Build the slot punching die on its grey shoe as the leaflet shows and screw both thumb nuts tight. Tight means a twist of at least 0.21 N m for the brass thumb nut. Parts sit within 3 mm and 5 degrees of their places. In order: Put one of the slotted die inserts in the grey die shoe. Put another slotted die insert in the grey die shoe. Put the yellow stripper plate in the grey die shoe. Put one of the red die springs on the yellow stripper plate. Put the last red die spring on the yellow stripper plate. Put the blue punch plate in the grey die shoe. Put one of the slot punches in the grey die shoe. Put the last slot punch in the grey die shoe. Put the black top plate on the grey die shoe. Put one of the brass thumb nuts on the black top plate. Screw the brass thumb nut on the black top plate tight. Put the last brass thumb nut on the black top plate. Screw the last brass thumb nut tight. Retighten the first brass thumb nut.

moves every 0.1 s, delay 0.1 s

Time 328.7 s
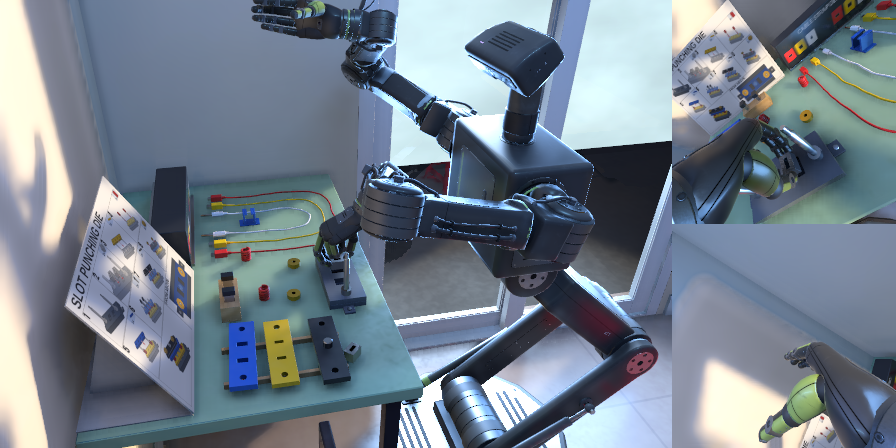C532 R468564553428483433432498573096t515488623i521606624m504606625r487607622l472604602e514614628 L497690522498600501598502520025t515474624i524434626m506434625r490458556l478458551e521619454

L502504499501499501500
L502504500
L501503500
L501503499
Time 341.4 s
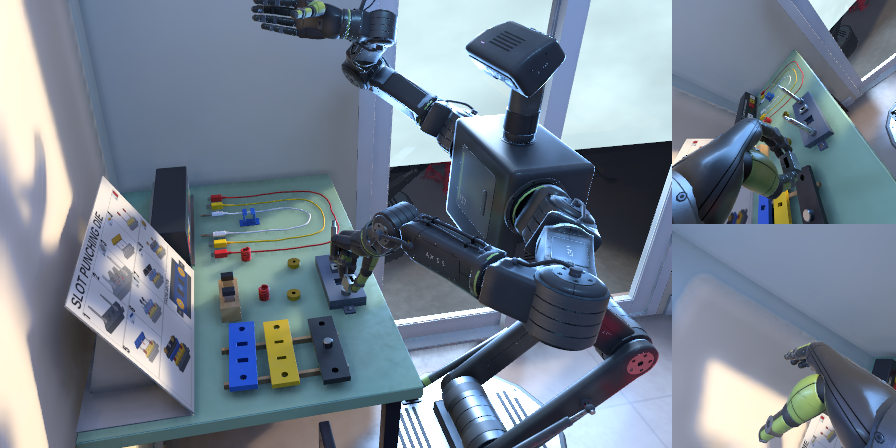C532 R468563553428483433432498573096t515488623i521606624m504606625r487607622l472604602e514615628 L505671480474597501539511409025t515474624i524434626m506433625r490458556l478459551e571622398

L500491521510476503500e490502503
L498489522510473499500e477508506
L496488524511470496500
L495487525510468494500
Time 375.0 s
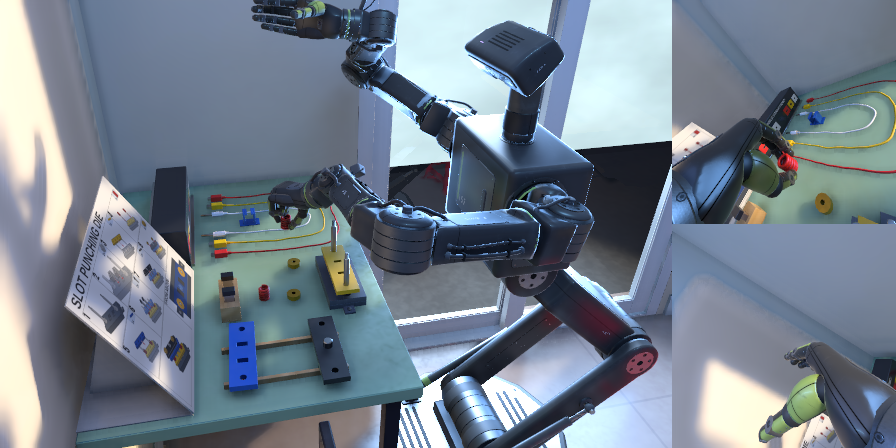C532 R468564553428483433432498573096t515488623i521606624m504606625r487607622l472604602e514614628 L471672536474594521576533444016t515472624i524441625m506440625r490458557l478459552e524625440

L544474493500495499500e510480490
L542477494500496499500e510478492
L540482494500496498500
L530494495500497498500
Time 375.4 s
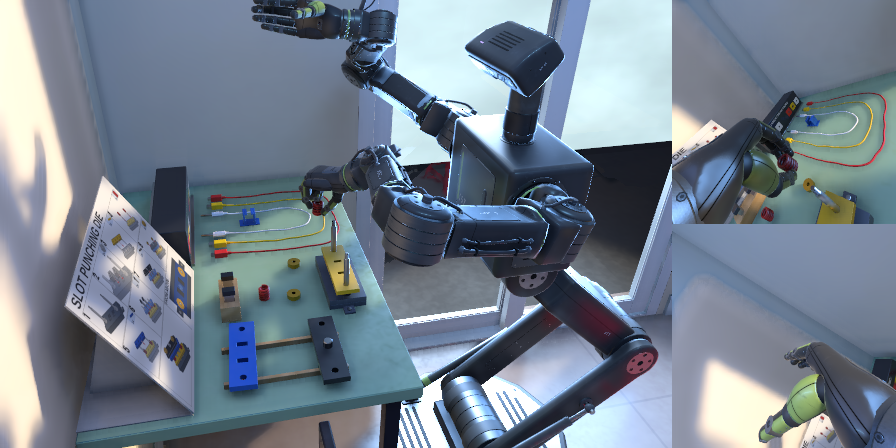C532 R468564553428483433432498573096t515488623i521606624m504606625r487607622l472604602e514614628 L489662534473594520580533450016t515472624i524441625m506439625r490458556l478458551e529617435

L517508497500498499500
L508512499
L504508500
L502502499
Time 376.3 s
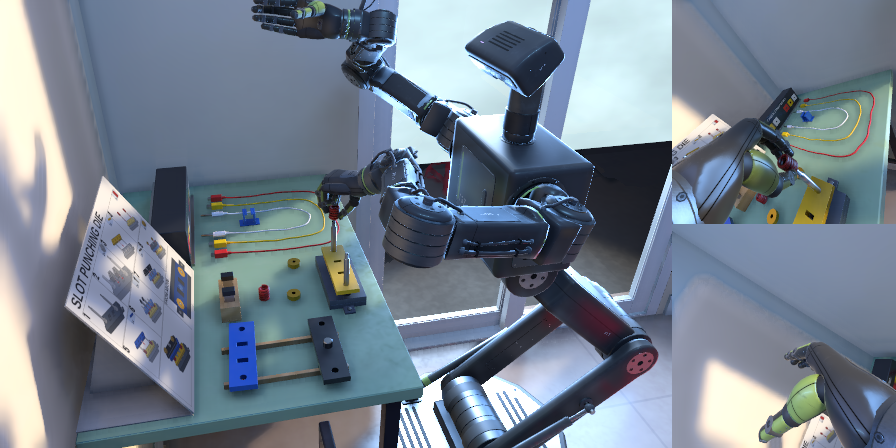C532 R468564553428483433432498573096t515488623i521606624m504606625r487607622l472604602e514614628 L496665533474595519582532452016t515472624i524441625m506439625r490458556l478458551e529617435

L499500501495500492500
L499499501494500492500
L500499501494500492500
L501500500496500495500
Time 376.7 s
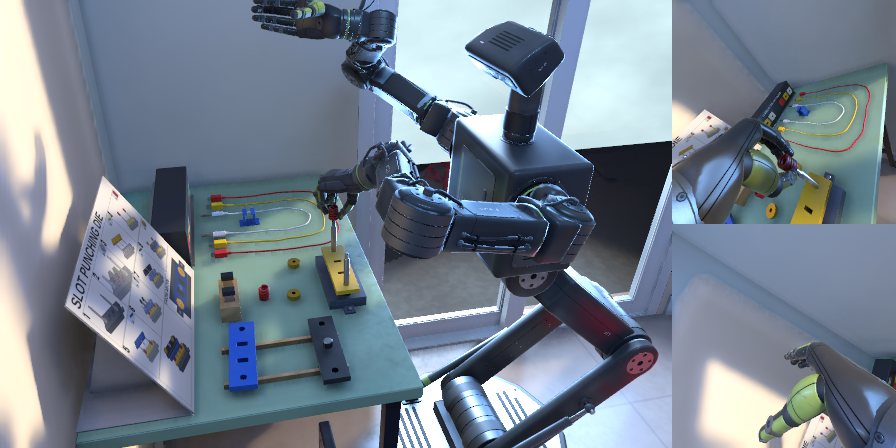C532 R468564553428483433432498573096t515488623i521606624m504606625r487607622l472604602e514614628 L496666533482597514584522451016t515472624i524441625m506439625r490458556l478458551e528614437

L501502500
L501505499
L501507499
L501508499
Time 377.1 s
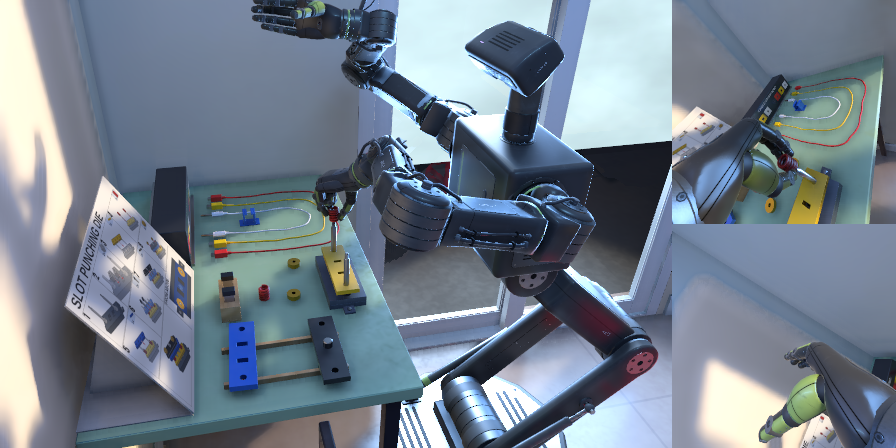C532 R468564553428483433432498573096t515488623i521606624m504606625r487607622l472604602e514614628 L496667533487599510585516450016t515472624i524441625m506439625r490458556l478458551e528613439

L501510499e498504502
L501512499e498505501
L502513500e497508501
L502516499e496511501
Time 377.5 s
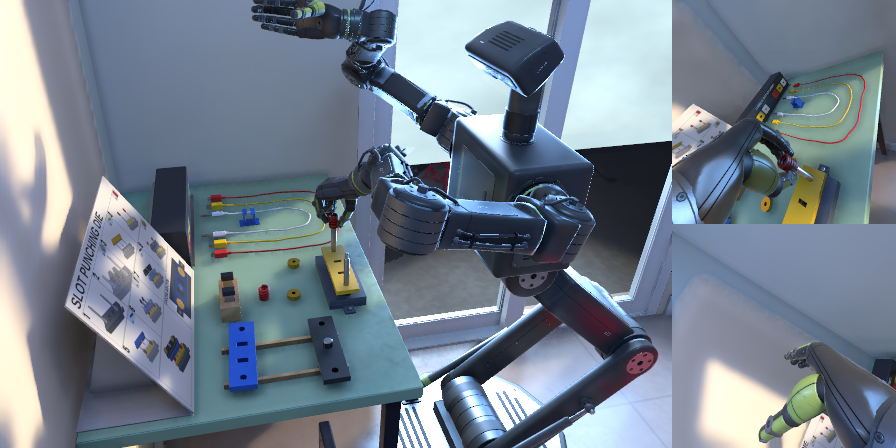C532 R468564553428483433432498573096t515488623i521606624m504606625r487607622l472604602e514614628 L496672533487599510585517450016t515472624i524441625m506439625r490458556l478458551e527616439

L501518499e496511500
L501520499
L501520499
L501517500
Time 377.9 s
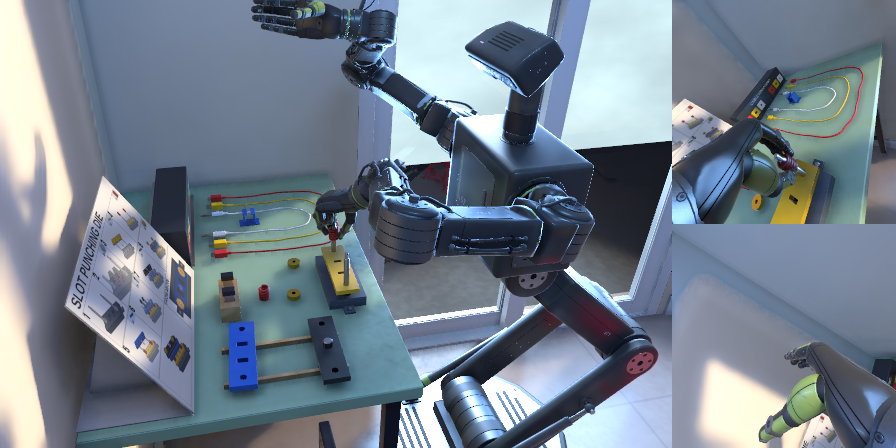C532 R468564553428483433432498573096t515488623i521606624m504606625r487607622l472604602e514614628 L496680533487599510585517450016t515471624i524441625m506439625r490458556l478458551e525621440

L501513500
L501509499
L501506499
L501503499
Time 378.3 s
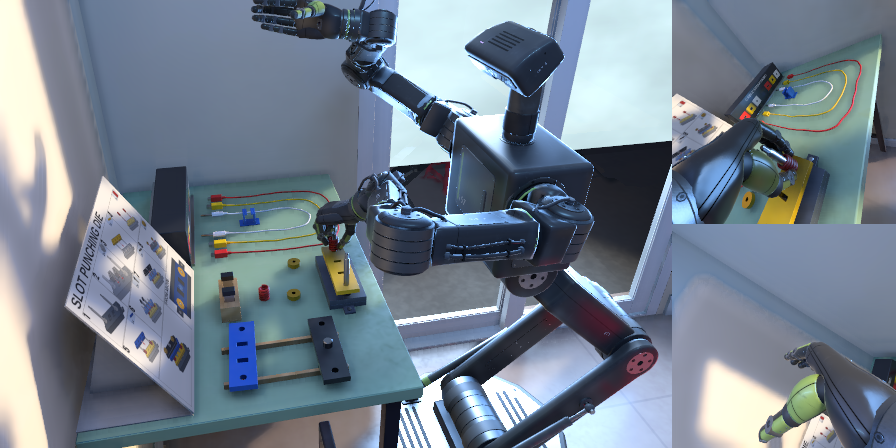C532 R468564553428483433432498573096t515488623i521606624m504606625r487607622l472604602e514614628 L496686533487599510585517450016t515471624i524441625m506439625r490458556l478458551e524626440

hold
hold
L501499499t501490498i499505499m500504499
L501498499t500497499i500502499m500501499
L501497499t500501500i500499500m500499500
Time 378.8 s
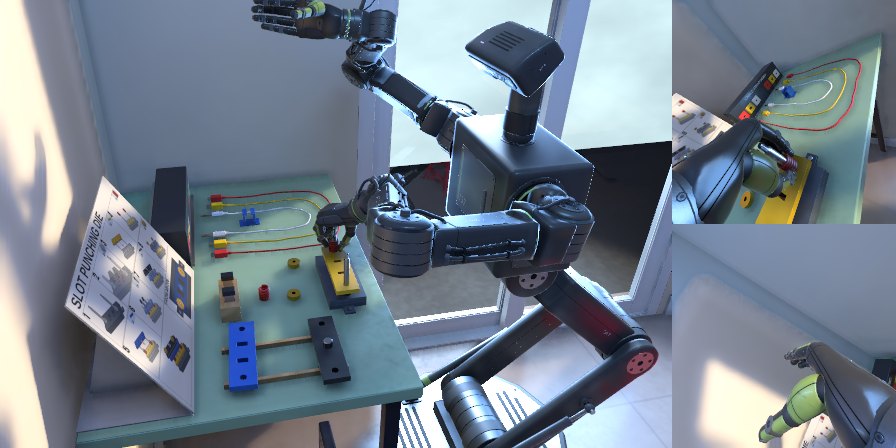C532 R468564553428483433432498573096t515488623i521606624m504606625r487607622l472604602e514614628 L496687533487599510585517450016t515471624i524441626m506439625r490458556l478458551e524626440

L501493499t500503500i500497500m500497500
L500482499t500504500i500495500m500495500
L497473496500500501500t500515500i500481500m500484500r500500503l500501501e506480495
L485473486502500505500t500511500i500483500r500501504l501502505e511486483
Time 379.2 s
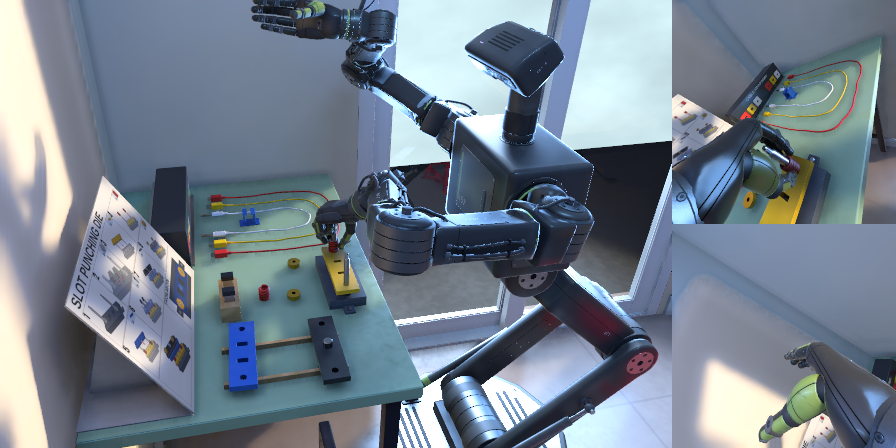C532 R467564553428483433432498573096t515488623i521606624m504606625r487607622l472604602e514614628 L495684533487599510585517450023t515474624i524438625m506436625r490458556l478458551e524624440

L471480474504500509500i499489500r500500505l500501504e515498471
L462493467504501511500t500501500r500500504l500501503e516510466
L459504465503501510500r500500503l500500502e514517471
L457509465500501503500e511509480
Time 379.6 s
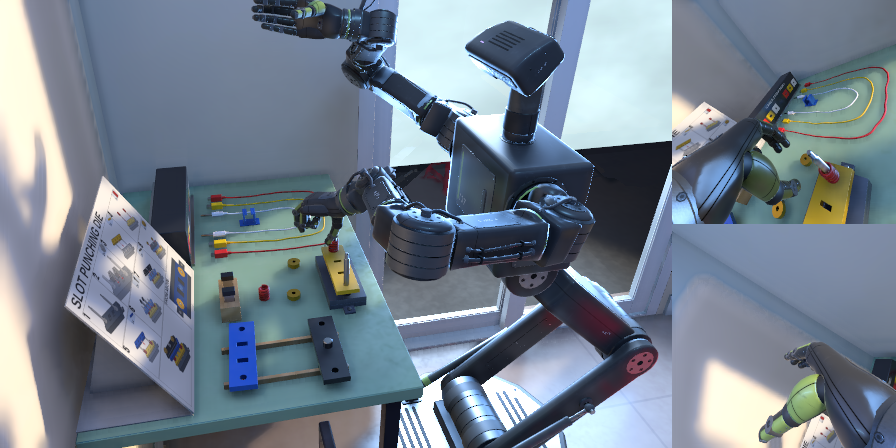C532 R468563553428483433432498573096t515488623i521606624m504606625r487607622l472604602e514614628 L484676524476596514582528450049t515485624i524422626m506422625r490458562l478460555e530622430

L457509466498501497500r500500502l501500502e507495492
L459508469498500495500m501500500
L466512474498500495500l500500502
L478516482r500501501
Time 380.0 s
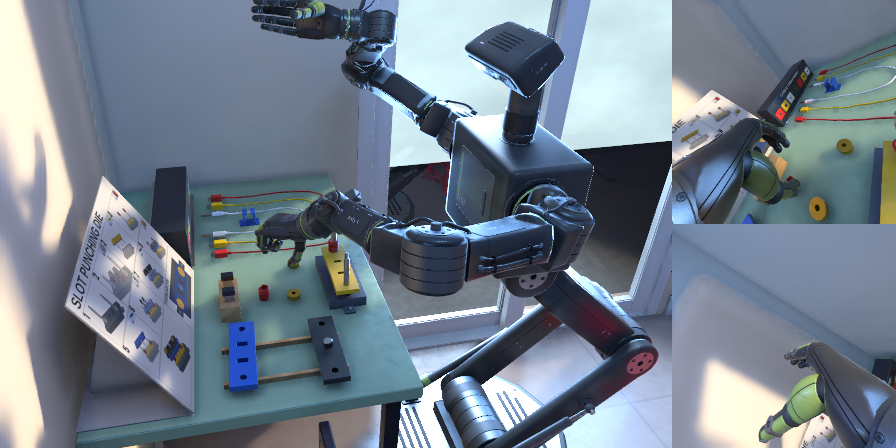C532 R468564553428483433432498573096t515488623i521606624m504606625r487607622l472604602e514615628 L465680509477596513582526449049t515485625i524422626m506422625r490458564l479461558e534623425

L490519490l500500501
L497514495500500500500r500501501
L499506498r500501501
hold
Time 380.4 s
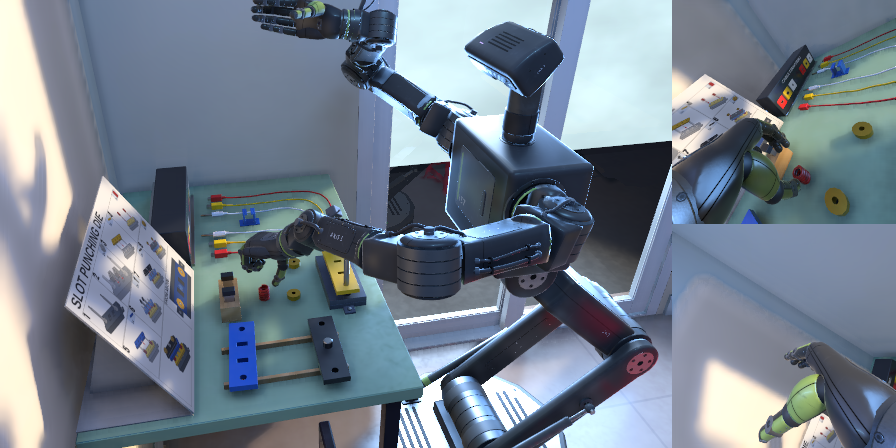C532 R468564553428483433432498573096t515488623i521606624m504606625r487607622l472604602e514615628 L459687504480597512582524448048t515485625i524422626m507422625r490459565l478461559e532626426

L501500500
hold
hold
hold
L502508499t500495500i500506500m500505500
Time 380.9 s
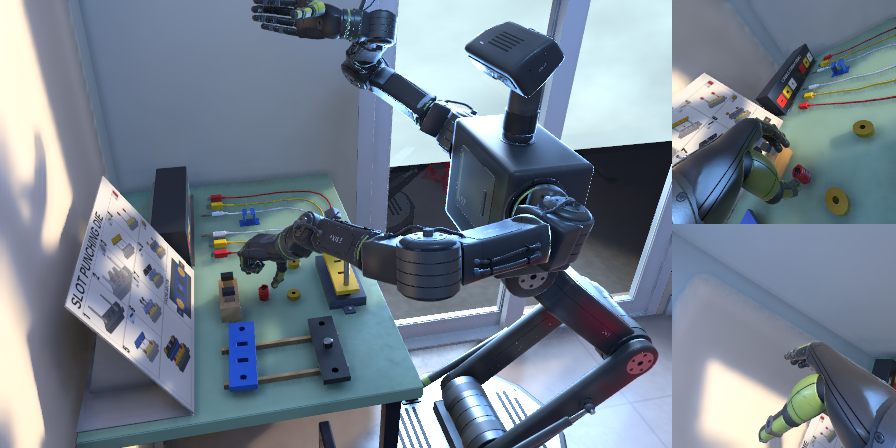C532 R468564553428483433432498573096t515488623i521606624m504606625r487607622l472604602e514614628 L459688504480597512582524449048t515485625i524422626m507422625r490460566l478461559e532626426

L502517498
L501520498t500495500i500506500m500505500
L501516499500500501500t500495500i500506500m500505500
L501511500t500496500i500506500m500505500e499507500
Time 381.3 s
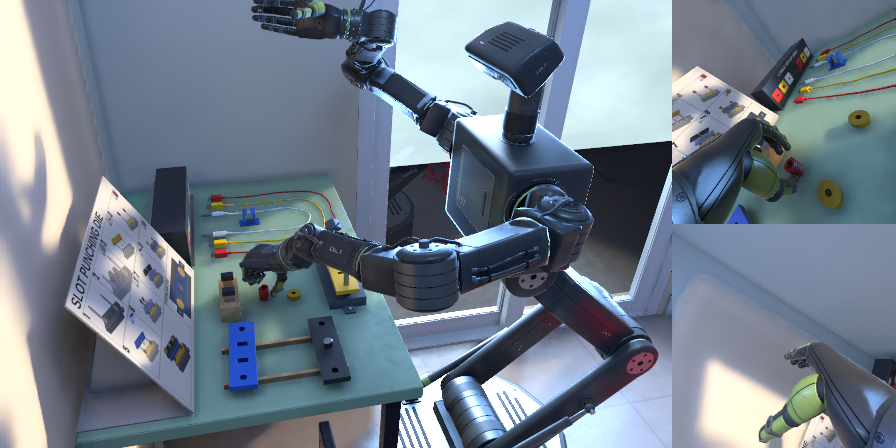C532 R468564553428483433432498573096t515488623i521606624m504606625r487607622l472604602e514615628 L459695503480597512582524448037t515480625i524428626m507427625r490460566l478461559e532631425

L501507500t500495500i500506500m500505500
Lt500495500i500506500m500505500
L501501500t500495500i500506500m500505500
L501500499t500495500i500506500m500505500
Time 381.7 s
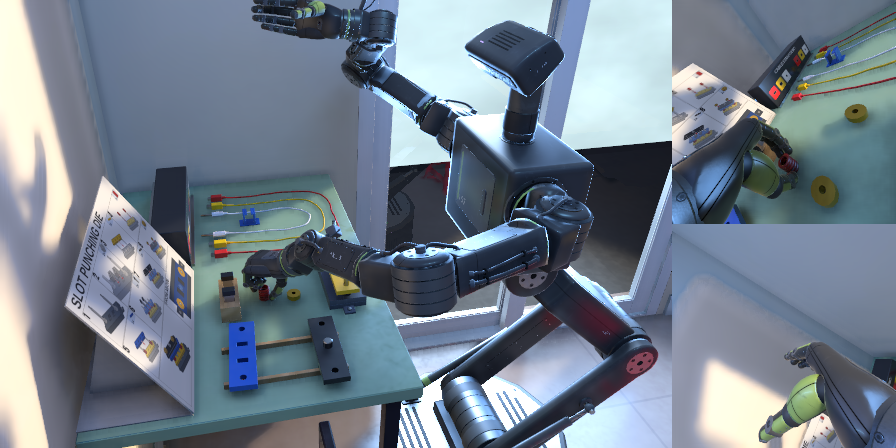C532 R468564553428483433432498573096t515488623i521606624m504606625r487607622l472604602e514614628 L459698503479597512582524448024t515474625i524436626m507434625r490460566l478461559e531633426

Lt500495500i500506500m500505500
Lt500500499i500501499m500505500
Lt500495498i499504498m500502499
Lt501489497i499505498m499503498r500500497l501500498
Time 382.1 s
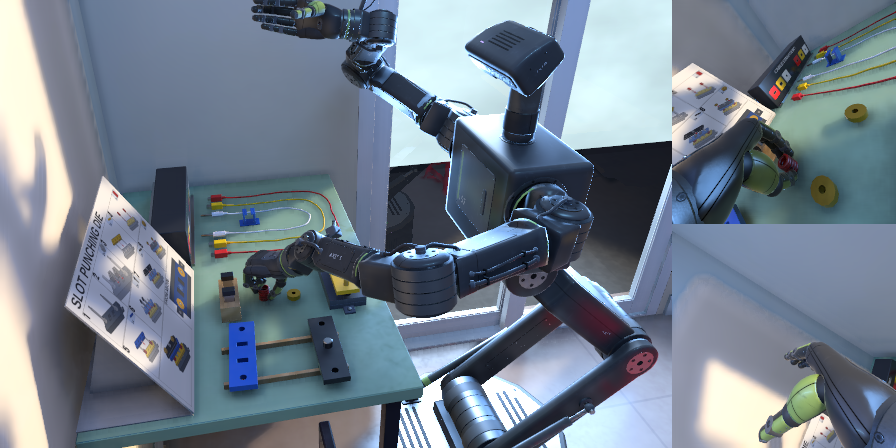C532 R468564553428483433432498573096t515488623i521606624m504606625r487607622l472604602e514614628 L459698503479597512582524448019t515473625i524440626m507438626r490460566l478461559e531633426

hold
L501497500r500500497l501500497
L502489500t501491498r500500497
L503478500r500500497l501500498
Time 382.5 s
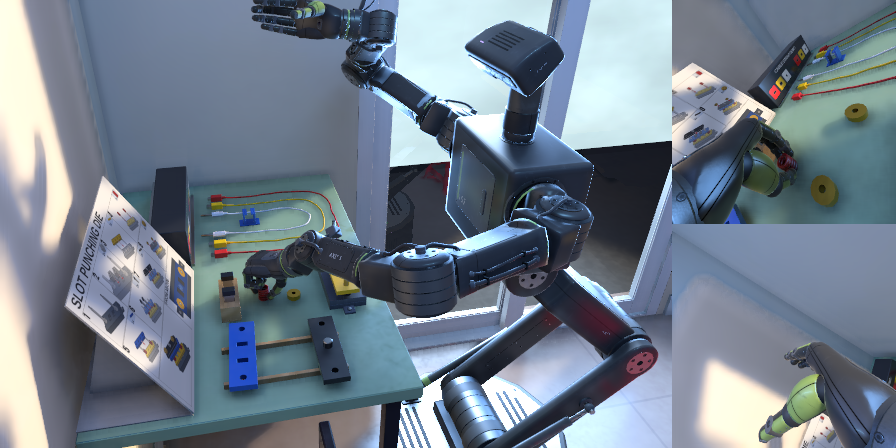C532 R468564553428483433432498573096t515488623i521606624m504606625r487607622l472604602e514614628 L459698503479597512582524448017t515470624i524440625m506438625r490460563l479460556e531633426

L511470499500501500500r500500497l500500498
L521465498500502499500
L532464498t500492498r500499497l500500498e517472487
L540466497499502498500
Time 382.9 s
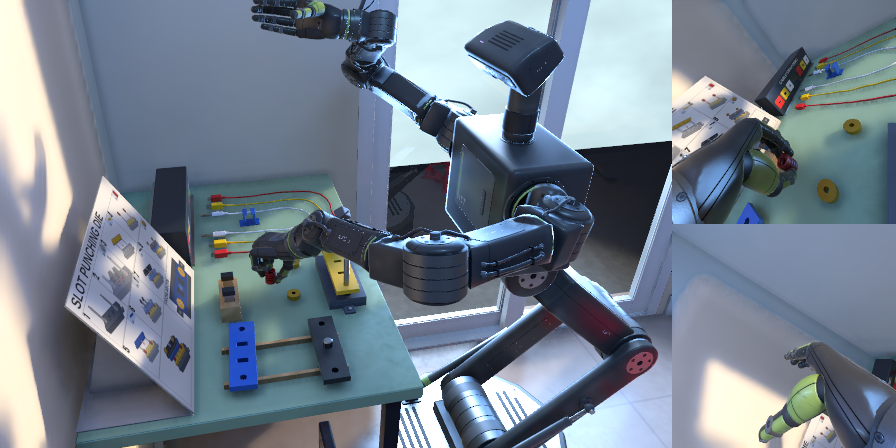C532 R468564553428483433432498573096t515488623i521606624m504606625r487607622l472604602e514614628 L465685503480597513582524447017t515470624i524440625m506438625r490460560l479460554e534626423

L544468497499502498500t501490497i499506498m500505498r500499498l500499498
L544468497500502498500t501488497
L544468497500503497500i499507498m500506498r500499499
L544469498499503497500l500499499e525477488
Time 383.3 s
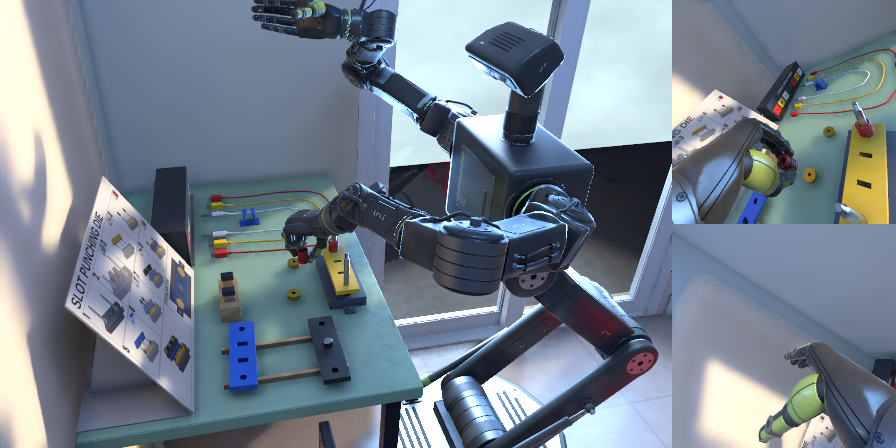C532 R468563553428483433432498573096t515488623i521606624m504606625r487607622l472604602e514615628 L483671502482598513581522445016t515470624i524441625m506438625r490459557l478459552e544616416

L542472498499502498500r499499499e524479490
L538478498499502498500i498506498r499499499l500499499e522485491
L528493498
L517507499
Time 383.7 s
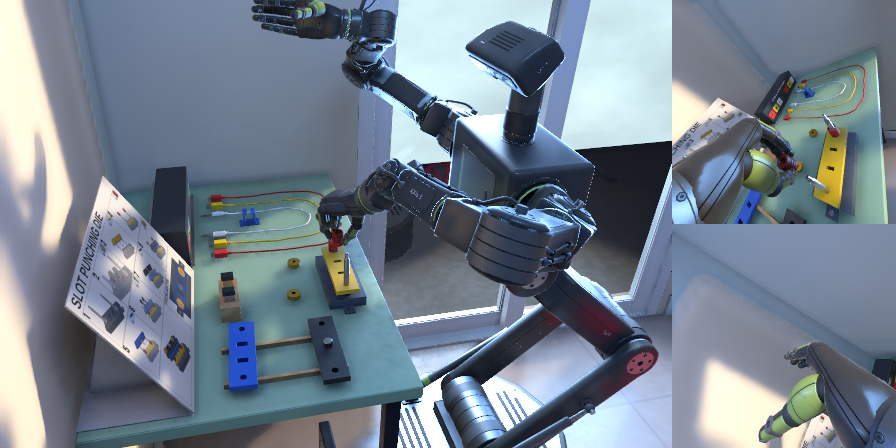C532 R468564553428483433432498573096t515488623i521606624m504606625r487607622l472604602e514614628 L500661502485598512579519442016t515470624i524441625m506438625r490458556l478458551e555608411

L508510500
L503505500500501499500
L502502500
hold
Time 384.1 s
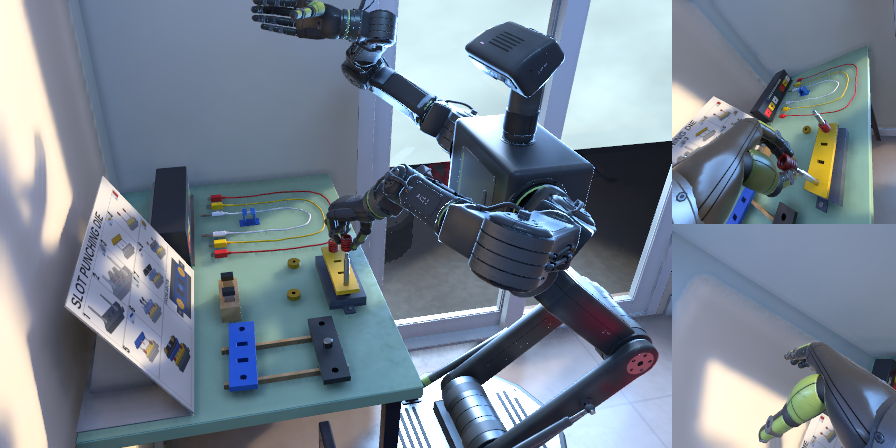C532 R468564553428483433432498573096t515488623i521606624m504606625r487607622l472604602e514615628 L503664501486598512579518441016t515470624i524441625m506438625r490458556l478458551e556609410

hold
hold
L501500500
L501502500
L501505500
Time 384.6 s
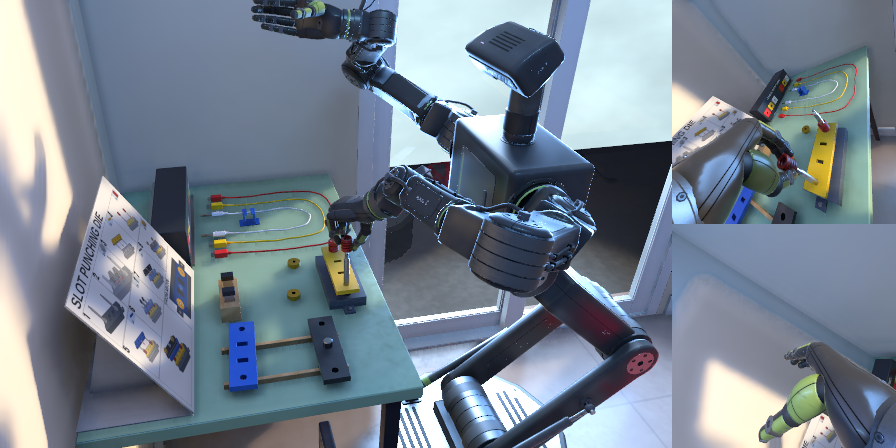C532 R468564553428483433432498573096t515488623i521606624m504606625r487607622l472604602e514615628 L503665502486598512579518441016t515470624i524441625m506438625r490458556l478458551e555609410

L501507500
L501508500
L501510500
L501512500
